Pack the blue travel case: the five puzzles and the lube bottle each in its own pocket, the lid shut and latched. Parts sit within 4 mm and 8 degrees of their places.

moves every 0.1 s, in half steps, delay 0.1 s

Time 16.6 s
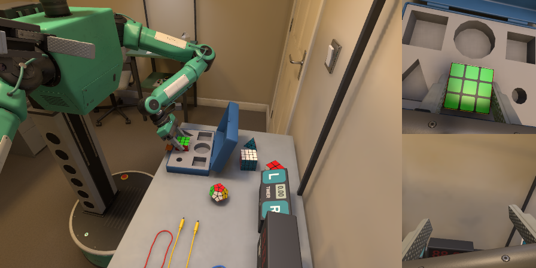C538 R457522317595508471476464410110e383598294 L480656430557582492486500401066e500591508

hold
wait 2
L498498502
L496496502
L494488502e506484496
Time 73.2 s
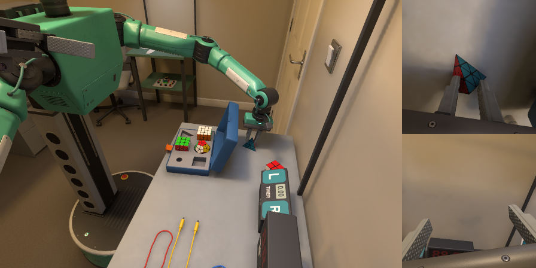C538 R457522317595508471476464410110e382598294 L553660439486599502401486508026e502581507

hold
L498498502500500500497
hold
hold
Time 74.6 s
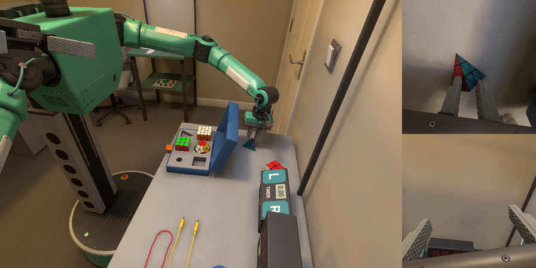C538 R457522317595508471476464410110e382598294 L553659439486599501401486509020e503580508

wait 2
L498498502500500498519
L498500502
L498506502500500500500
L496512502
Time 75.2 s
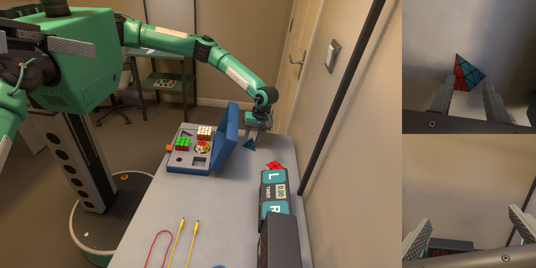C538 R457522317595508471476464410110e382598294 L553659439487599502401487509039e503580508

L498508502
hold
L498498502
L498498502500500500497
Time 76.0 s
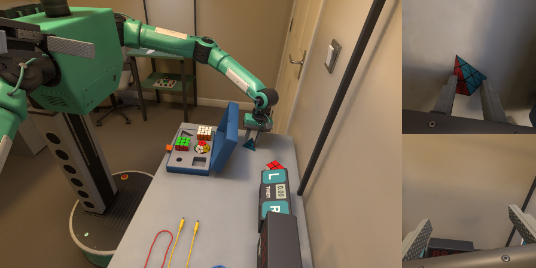C538 R457522317595508471476464410110e382598294 L553661439486599502401486509033e502582507

hold
L498498502500500500497
hold
L498500502500500500497
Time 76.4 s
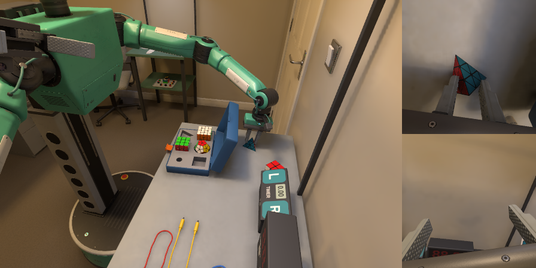C538 R457522317595508471476464410110e382598294 L553661439486599502401486508029e502581507

hold
hold
L498502502498500500497
hold
hold
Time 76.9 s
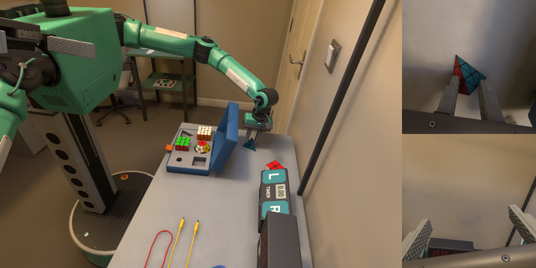C538 R457522317595508471476464410110e382598294 L553661439486599502401486508027e502581507

L498500504
L498498504
hold
hold
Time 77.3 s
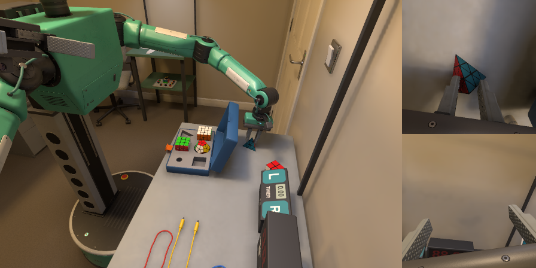C538 R457522317595508471476464410110e382598294 L553660439486599501401486509026e502581507

L496502502500500500497
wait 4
L498500502
L498498502
hold
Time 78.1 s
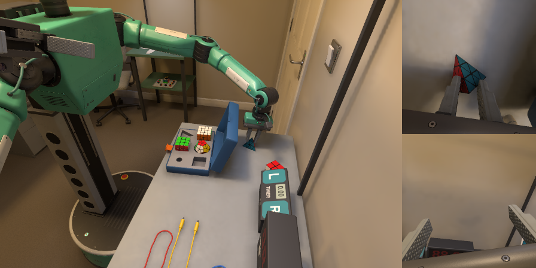C538 R457522317595508471476464410110e382598294 L553660439486599501401486509025e502581508

L498496502
hold
L498500502500500500497
L498500502
L498498502
L498496502
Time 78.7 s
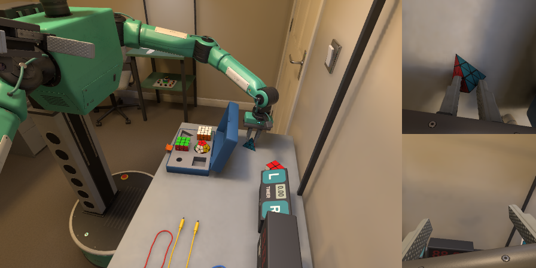C538 R457522317595508471475464410110e382598294 L553660439486599501401486509023e502581508

hold
L498498502500500498497
hold
hold
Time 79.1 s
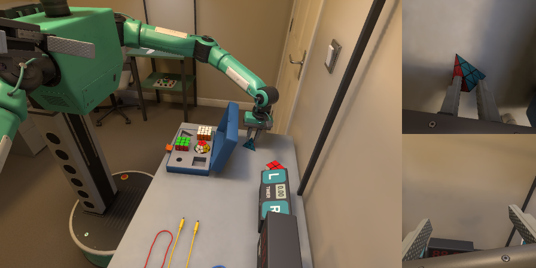C538 R457522317595508471476464410110e382598294 L553659439487599501401486509021e503580508

L498500502
L498498502500500500497
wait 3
L498496502
hold
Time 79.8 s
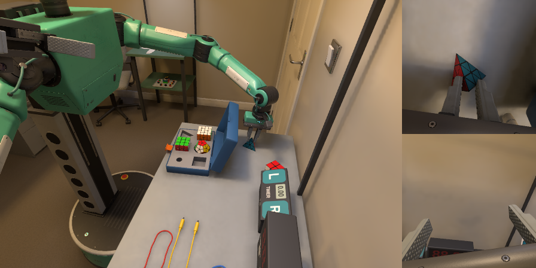C538 R457522317595508471476464410110e382598294 L553659439487599502401487509020e503580508

hold
L498498502500500500497
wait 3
L498498502
L498496502
hold
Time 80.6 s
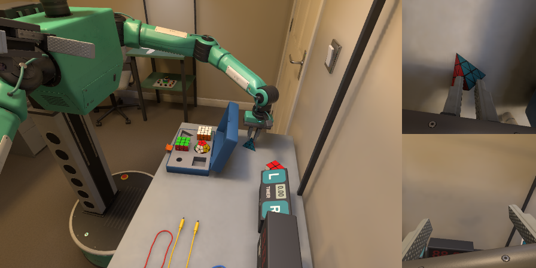C538 R457522317595508471476464410110e382598294 L553658439487599502401487509017e503580508

L498498502500500500497
hold
hold
L498500502500500500497
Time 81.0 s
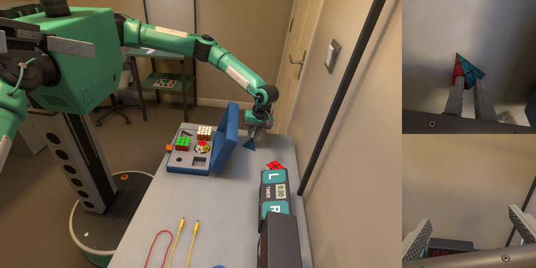C538 R457522317595508471476464410110e382598294 L553658439487599502401487508015e503580508

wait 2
L498500502
L496498502
hold
L498500502
L498500502500500500497
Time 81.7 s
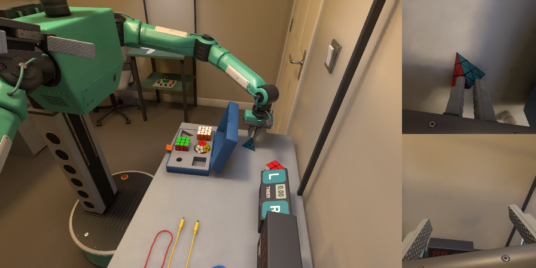C538 R457522317595508471476464410110e382598294 L553657439487599502401487508013e503579508

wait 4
L498498502
L498496502
hold
L498498502498500500497
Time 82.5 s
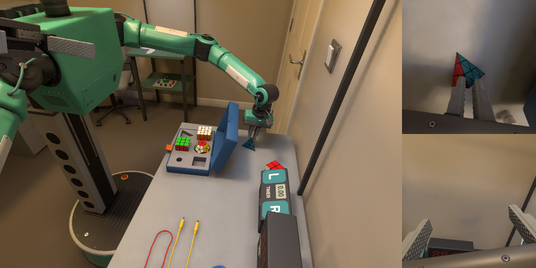C538 R457522317595508471476464410110e382598294 L553657439487599502401487509011e503579508

hold
hold
hold
hold
L498500502500500500537
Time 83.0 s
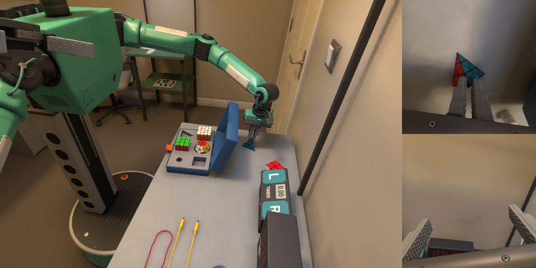C538 R457522317595508471475464410110e382598294 L553656439487599501401487509008e503579509

L498498502
L498488502
L500476502
L500474502
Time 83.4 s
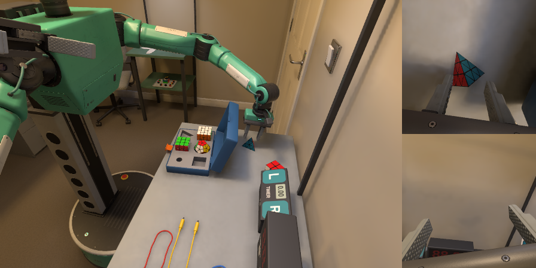C538 R457522317595508471476464410110e382598294 L553656439487599501401486509045e503579509

L498480502
L498488502
hold
hold
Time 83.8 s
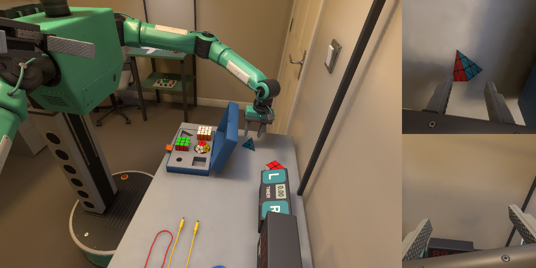C538 R457522317595508471476464410110e382598294 L553652439487599501401487509045e503577509

hold
L498488504
L498476504e504480498
L500462504e504476500
L500460504
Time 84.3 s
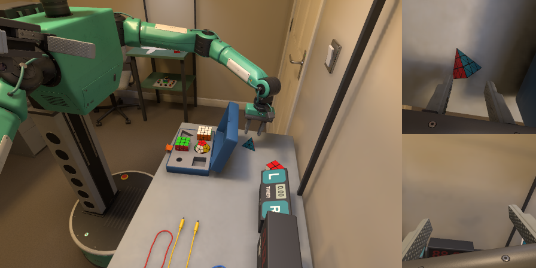C538 R457522317595508471476464410110e382598294 L553649439487599501401486509045e504575510

L498482502
L498506502
hold
hold
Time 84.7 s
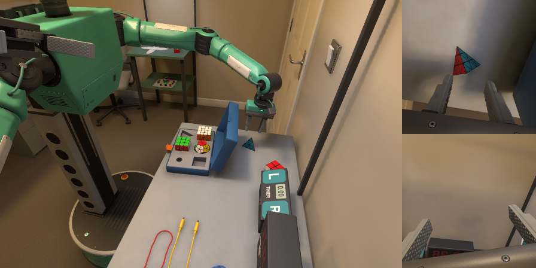C538 R457522317595508471476464410110e382598294 L553646440487599501401487509045e504573511

L498498502
hold
L498500502
L496508502
L496520502
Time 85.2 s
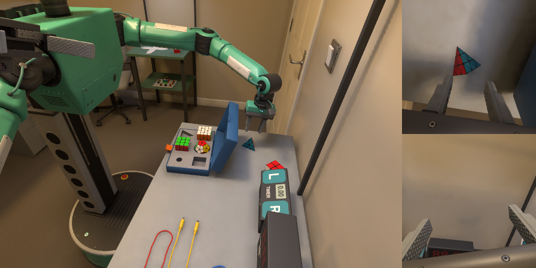C538 R457522317595508471476464410110e382598294 L553646440487599501401487509045e504573510

L496536502
L494550502
L494550502500500502500
L496542502500500500497
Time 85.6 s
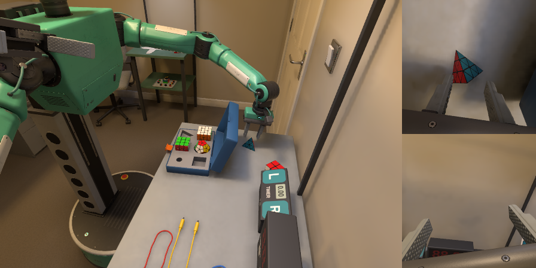C538 R457522317595508471476464410110e382598294 L552655440486599502401486509045e503577509

L496528502
L496516502
L496506502500500500497
L498502502
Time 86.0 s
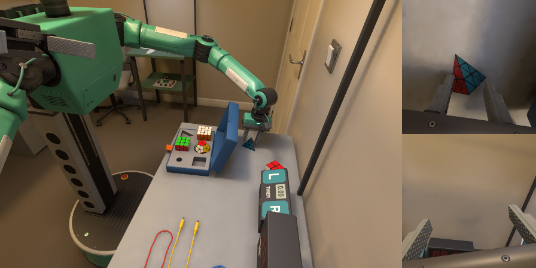C538 R457522317595508471476464410110e382598294 L552661440486599502401486509042e503581508

hold
L498498500500500500497
hold
L498498502498500500497
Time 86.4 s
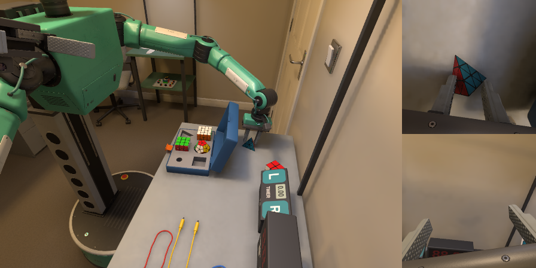C538 R457522317595508471476464410110e382598294 L552661440486599502401486509036e502581508

hold
L498498504500500500497
hold
L498498502500500500497
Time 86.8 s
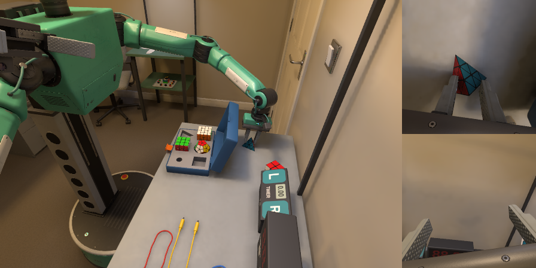C538 R457522317595508471476464410110e382598294 L552661440486599502401486509030e502581508

hold
hold
L498500502500500500497
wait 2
L498498502
L498496502
hold
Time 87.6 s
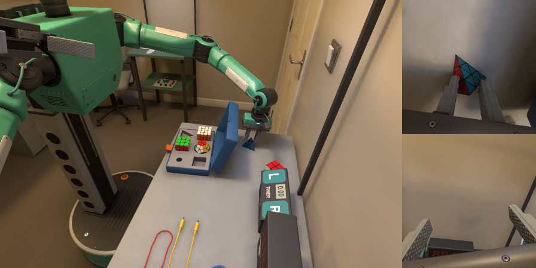C538 R457522317595508471476464410110e382598294 L552661440486599502401486509028e503581508

hold
L498500502500500500497
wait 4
L498498502
L498496502
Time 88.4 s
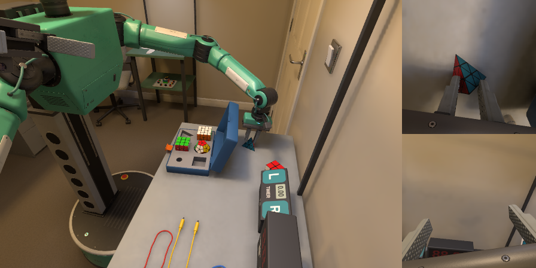C538 R457522317595508471476464410110e382598294 L552660440486599502401486509026e503580508

hold
hold
hold
L498496502500500500497
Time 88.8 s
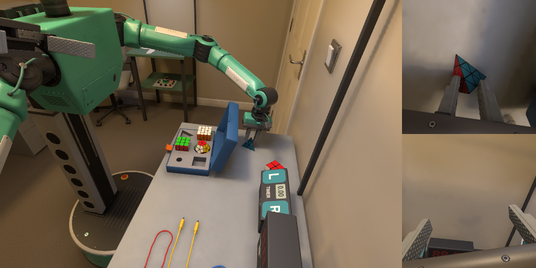C538 R457522317595508471476464410110e382598294 L552660440486599502401486509026e503580508

hold
L498498502
L498500502500500500497
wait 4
L498498502
L498496502
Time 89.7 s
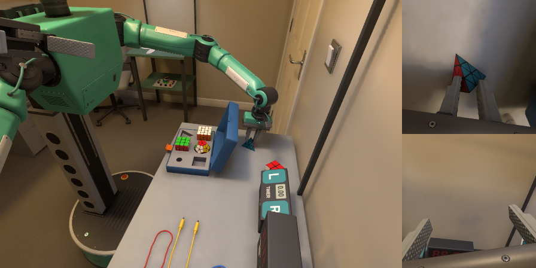C538 R457522317595508471476464410110e382598294 L552660440486599502401486509023e503580508

hold
hold
L498498502500500500497
hold
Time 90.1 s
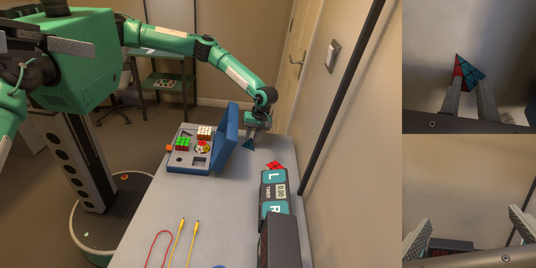C538 R457522317595508471476464410110e382598294 L552659440486599502401486509022e503580508

hold
hold
hold
L498500502500500500519
hold
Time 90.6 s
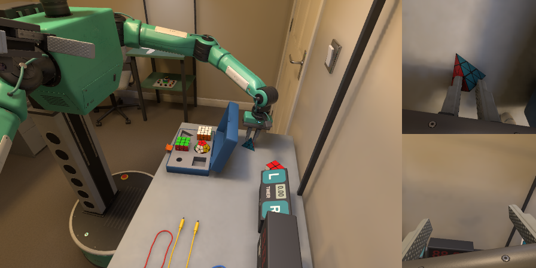C538 R457522317595508471476464410110e382598294 L552659440486599502401486509021e503580508

L498506502
L498512502498500498497
L498510502
L498502502500500500497
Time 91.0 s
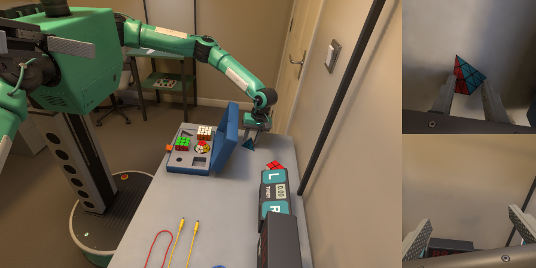C538 R457522317595508471476464410110e382598294 L552661440486599501401486509036e503581508

hold
L498498500500500500497
hold
L498498502500500500497
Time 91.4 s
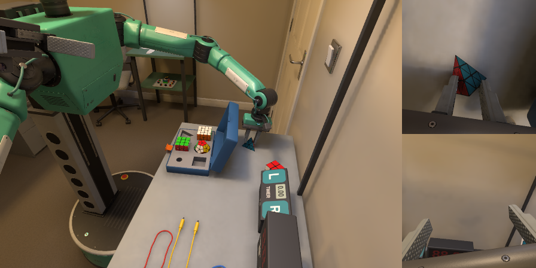C538 R457522317595508471475464410110e382598294 L552661439486599502401486509031e502581508

hold
hold
L498500504498500500497
hold
